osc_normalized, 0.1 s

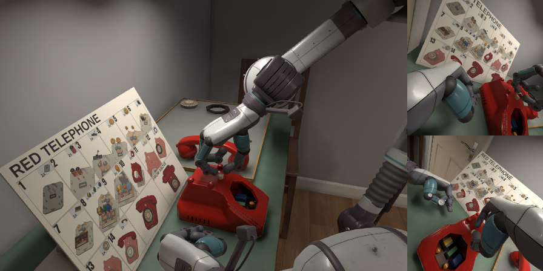R 686 -16 112, 7 -1 -100, 99 -14 7, 1, tips 24 42 133, 27 74 135, 9 54 93. L 774 87 47, -52 -74 -41, -84 54 8, 0, tips 29 -53 100, 26 -59 153, 8 -54 93. Base. Camera 924 523 503, -31 -84 -44, -94 34 1

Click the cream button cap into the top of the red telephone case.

[-0.001, 0.001, -0.026, 0.000, 0.000, 0.000, 1.00, 0.007, 0.010, 0.000, 0.001, -0.010, 0.000, 0.000, 0.000, 0.000, 0.000, 0.000, 0.000, 0.000, 0.000, 0.000, 1.00, 0.000, 0.000, 0.000, 0.000, 0.000, 0.000, 0.000, 0.000, 0.000, 0.000, 0.000, 0.000]
